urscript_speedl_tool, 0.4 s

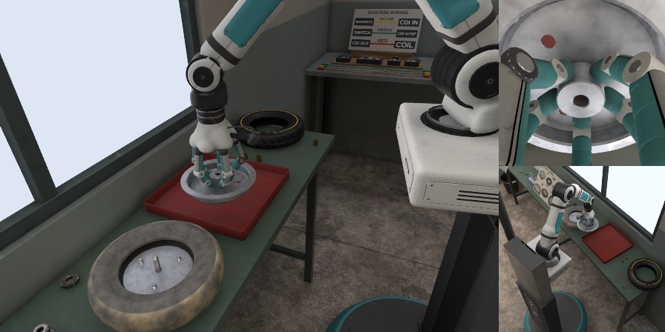R -98 437 689, -1 100 0, -98 -1 -21, 30, tips 0 -24 146, 22 -6 146, 14 18 145, -13 18 146, -24 -7 146. Base. Camera 611, -3 51 86, 100 6 0

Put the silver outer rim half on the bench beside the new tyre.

speedl(in_tool([-0.160, -0.170, 0.002, 0.01, 0.01, 0.38]), a=5)
rq_move(230)
set_thumb([0.000, 0.000, 0.000])
set_index([0.000, 0.000, 0.000])
set_middle([0.000, 0.000, 0.000])
set_ring([0.000, 0.000, 0.000])
set_little([0.000, 0.000, 0.000])
set_base([0.000, 0.000, 0.000])
